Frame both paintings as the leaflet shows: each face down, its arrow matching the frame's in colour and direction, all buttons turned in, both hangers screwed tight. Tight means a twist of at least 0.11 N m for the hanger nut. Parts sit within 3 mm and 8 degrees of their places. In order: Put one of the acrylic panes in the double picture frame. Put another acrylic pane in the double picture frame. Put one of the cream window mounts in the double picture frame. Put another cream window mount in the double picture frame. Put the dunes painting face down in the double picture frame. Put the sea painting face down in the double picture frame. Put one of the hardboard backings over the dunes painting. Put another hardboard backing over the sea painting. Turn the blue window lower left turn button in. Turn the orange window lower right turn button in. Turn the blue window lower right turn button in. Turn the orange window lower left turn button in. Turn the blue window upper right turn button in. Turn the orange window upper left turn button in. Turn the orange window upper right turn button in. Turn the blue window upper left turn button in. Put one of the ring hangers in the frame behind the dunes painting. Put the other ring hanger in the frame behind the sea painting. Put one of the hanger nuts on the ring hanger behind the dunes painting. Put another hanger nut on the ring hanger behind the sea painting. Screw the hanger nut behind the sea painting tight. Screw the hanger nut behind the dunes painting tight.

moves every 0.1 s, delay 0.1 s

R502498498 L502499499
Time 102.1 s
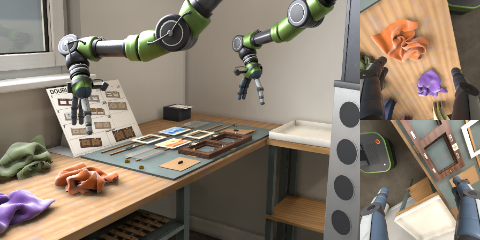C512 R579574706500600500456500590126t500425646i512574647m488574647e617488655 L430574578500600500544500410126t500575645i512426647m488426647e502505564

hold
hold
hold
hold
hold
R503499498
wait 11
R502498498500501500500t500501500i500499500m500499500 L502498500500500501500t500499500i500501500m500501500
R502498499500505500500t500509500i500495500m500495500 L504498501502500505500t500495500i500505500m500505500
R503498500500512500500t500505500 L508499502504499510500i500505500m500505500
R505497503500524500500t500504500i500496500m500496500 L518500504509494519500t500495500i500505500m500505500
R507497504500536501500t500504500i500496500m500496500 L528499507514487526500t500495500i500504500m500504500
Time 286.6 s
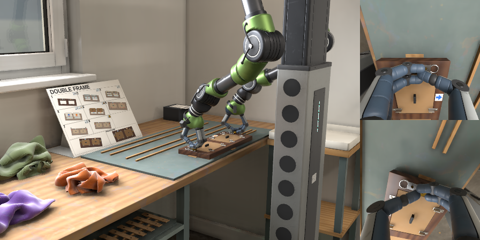C512 R567620742500600500599500483000t500492626i512502628m488516632e650515712 L517619673499600500424500565000t500504627i512500628m488499627e570515602

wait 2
R502498500t500505497i500504503m500488492 L503498498t500491494i500505497m500504498
R503496499500499500500t500500499i500500499m500499500 L504497496500498500500t500500498i500496500m500496500
R503495499500491500500t500498500i500502500m500502500 L504496496500491499500t500511502i500487502m500487503
R503495499500481499500t500497500i500503500m500504500 L503496496500481499500t500515502m500487502
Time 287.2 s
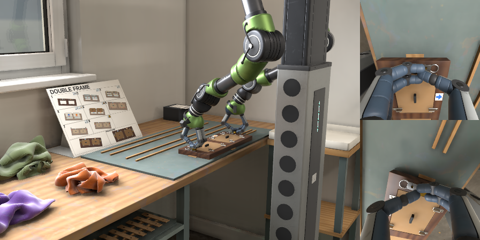C512 R567620742500600500599500483000t500492626i512503628m488515632e650515711 L517619673500600500423500564000t500505628i512499628m488498628e570515602

R502496499500469500500t500496500i500506500m500505500 L502497497500469500500i500486502m500486502
R499498500500460500500t500493502i500512502m500504499 L500498499500459501500t500507501m500492501
R497498500500452501500t500493502i500512502m500500499 L498499501500452501500i500494501
R496499500500446501500t500495502i500509502m500499499 L497499502501445501500
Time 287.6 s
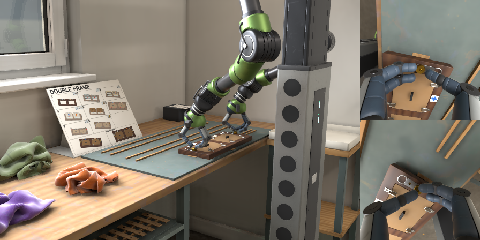C512 R568618742501600500599499510010t500487627i512509628m488519632e647516706 L518618671501600499409501541017t500519630i512485630m488484630e564515599

R498499500499442501500 L498499502500441501500
R499499501499440501500t500498501 L499499501500439501500
R500500501499444500500 L500499500499444501500
R501500500499453500500t500499501 L501499500499453500500
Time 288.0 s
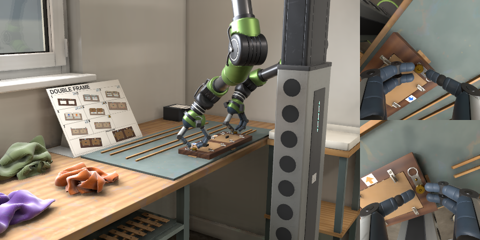C512 R567618742500600501575499566018t500482629i512517630m488519631e638519705 L517618672500600501402500480020t500519630i512482631m488482630e557519604

R501500500499466500500 L501499500499466500500
R501500500499480499500 L501500500499480499500
hold
Ri500501501
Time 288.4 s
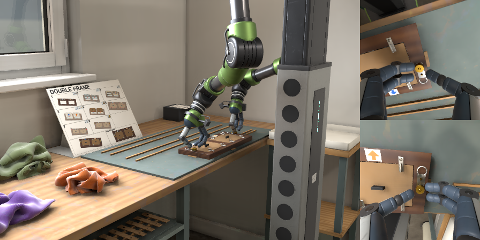C512 R567618742499600500541500591020t500481629i512517630m488519631e633521709 L517618672499600501419500441020t500519630i512482631m488482630e555521610

L500500500500499500500
R500500500500500500500
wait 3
R500502499 L501503499
R500504498 L502505498
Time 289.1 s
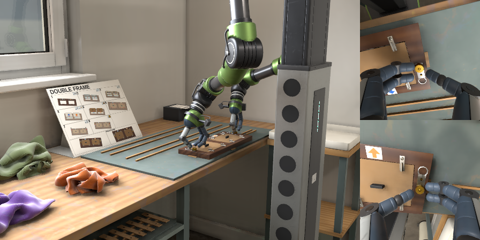C512 R567618742500600500538500592020t500481629i512518631m488519631e632521710 L517618672500600500421500439020t500519630i512482631m488482630e555521610

R500506498 L502506498
Rt500504500i500496500m500495500 L501506499t500496500i500504500m500504500
R501504499t500505500i500495500 Lt500495500i500505500m500505500
Rt500505500i500495500m500494500 Lt500495500i500505500
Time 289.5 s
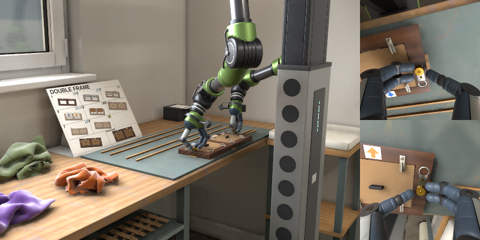C512 R567620741500600500538500592019t500482630i512518631m488518631e632521710 L518620671500600500421500439019t500518630i512482631m488483630e555521611

Rt500505500i500495500m500494500 Lt500495500i500505500m500505500
R500500500500502500500t500501500i500495500m500494500 L500500500500502500500t500499500i500505500m500505500
R500500500500508500500i500499499m500499499 L500500500500508500500t500501500i500501500m500505500
R500500500500516500500t500506496i500496497m500495496 L500500500500516500500t500494496i500504497m500503498
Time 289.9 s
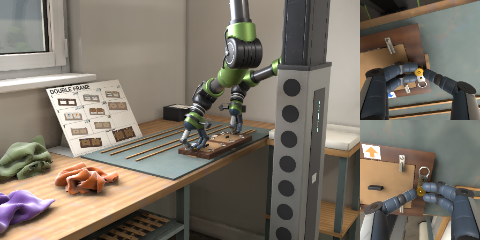C512 R567620741500600500538500592009t500486630i512513631m488512632e632521710 L518620671500600500421500439009t500514630i512487631m488488631e555521611

R500500500500528500500t500512492i500492495m500492494 L500500500500528500500t500488492i500508495m500506495
R500500500500538500500t500513491i500491495m500490494 L500500500500538500500t500484489i500511493m500509493
R500500500500545501500t500512492i500490494m500488493 L501500500500545500500t500488493i500511494m500508495
R501500500500548501500t500509495i500490494m500486492 L501501499500548500500t500492496i500512493
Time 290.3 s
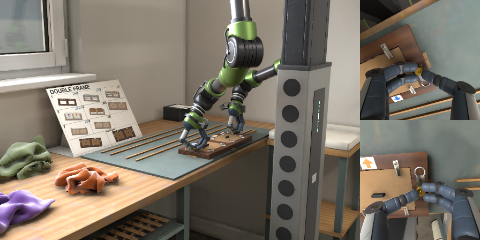C512 R567620742500600500560500580005t500490626i512511630m488513631e634520708 L518620672500600500408500461005t500510626i512487631m488490630e555520607

R501500500500549501500m500485491 L501500499500549500500t500491496i500514492
R502501499500549500500i500494496m500484490 L501501499500549501500i500515491
R502501499500548500500t500510496i500497499m500483490 L501501498500548500500t500490496i500516490
R502501499501546500500 L502502498500546500500
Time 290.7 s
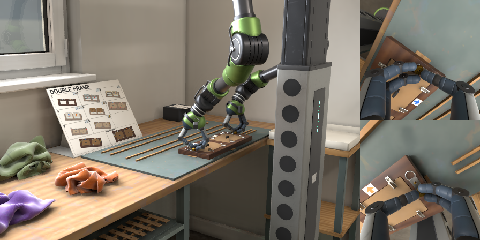C512 R567620742500600500592500539002t500490626i512505627m488514632e641518705 L518620672501600500401501512003t500510626i512486632m488494628e559517602

R502501499500541501500 L502502498501540500500i500518489m500502499
R502502498500534501500m500481488 L502502498501534501500
R501502498500524502500 L501502498501524501500
Ri500498498 Lt500491496m500503498
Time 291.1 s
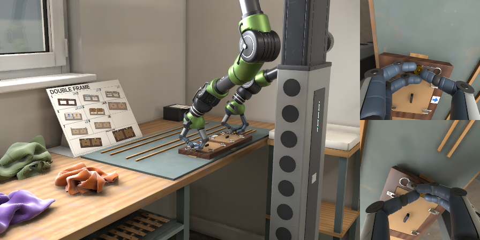C512 R567620742501600500600499493000t500491626i512502627m488514632e648516710 L518620672501600499417501555001t500509626i512486632m488497627e567515601

R501502499
hold
hold
Rt500511494i500497499m500496500
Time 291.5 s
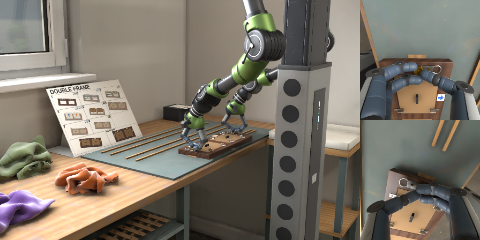C512 R566620742499600500598501482000t500493626i512502626m488502625e650515712 L517620672500600500424499565000t500509627i512487632m488499626e570515602

Lt500492497i500516490
R503500499t500505497i500501501m500502502 L502501498t500496499i500508496m500501500
R504497499t500490502i500514504m500514504 L502498498t500501500i500499500m500499500
R504494499t500478504i500527505m500526505 L502495498t500502500i500498500m500498500
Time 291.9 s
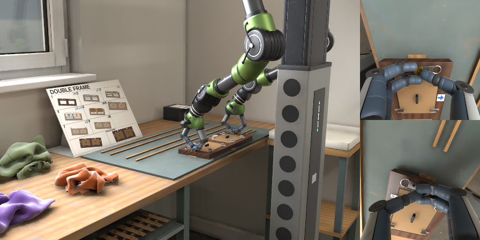C512 R566620742499600500598501482000t500494626i512502626m488502626e650515712 L517619672500600500424499565000t500509627i512487632m488499626e570515601

R503491500t500473505i500525505m500529505 L502492498t500503500i500496500m500497500
R500487500t500480503i500518503 L501487499t500504499i500495500m500496500
R500482500i500511501 L500482500t500510501i500491500m500485503
R500469500 L499469500t500518501i500484499m500479503
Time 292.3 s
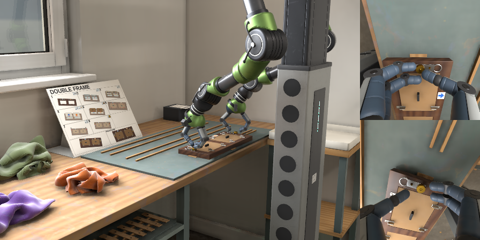C512 R567617742499600500598501482041t500470631i512527632m488529632e652514712 L518617672500600500424500565005t500512627i512484632m488496626e571514600

R500454500 L500454500t500519504i500485501m500480505
R500446500 L500446500m500482504
R500446500 L500446500t500507502
R500456500 L500457500i500498500m500493501
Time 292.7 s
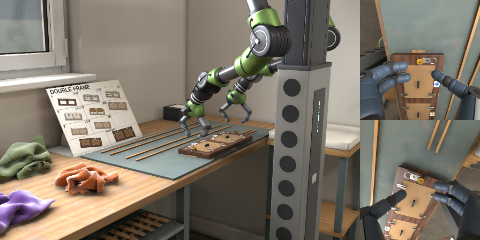C512 R567605742499600500598501482049t500466631i512533632m488533632e657511710 L518605672500600500423500564043t500531630i512469632m488474631e574511596

R500469500 L500470500
R500483500 L500482501
hold
hold
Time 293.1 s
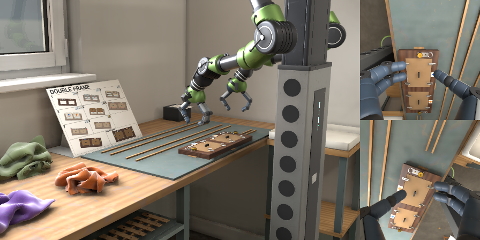C512 R567593741499600500598501482049t500466631i512533632m488533632e660509708 L518593671500600500424500564049t500534631i512467632m488468632e576508593

hold
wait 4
R499500501
hold
hold
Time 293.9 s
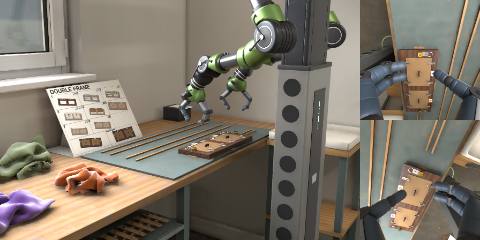C512 R567593742499600500598501482049t500466631i512533632m488533632e660509708 L518593672500600500424500564050t500534631i512467632m488467632e576508593

hold
hold
hold
hold
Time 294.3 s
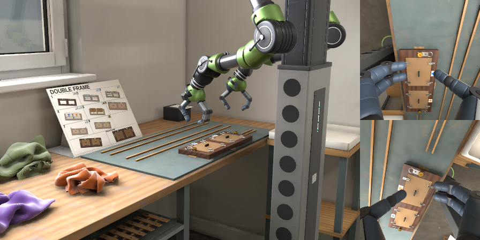C512 R567593742500600500598500482049t500466631i512533632m488533632e660509708 L518593672500600500424500564050t500534631i512467632m488467632e576508593

hold
hold
hold
hold
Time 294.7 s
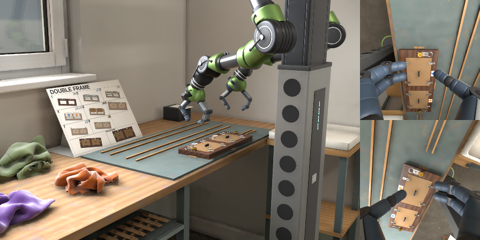C512 R567593742499600500598501482049t500466631i512533632m488533632e660509708 L518593672500600500424500564050t500534631i512467632m488467632e576508593

done
